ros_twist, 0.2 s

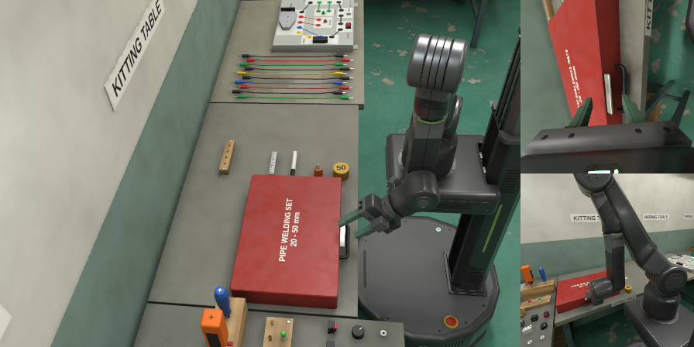R 278 265 80, 72 -1 -69, -69 0 -72, 54. Base. Camera 313 1118 1191, 15 -68 -72, -99 -12 -9

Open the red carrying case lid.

twist: {linear: {x: 0.022, y: -0.001, z: -0.019}, angular: {x: 0.00, y: 0.00, z: 0.00}}
gripper: {position: 0.032}
cmd_vel: {linear: {x: 0.000, y: 0.000}, angular: {z: 0.00}}
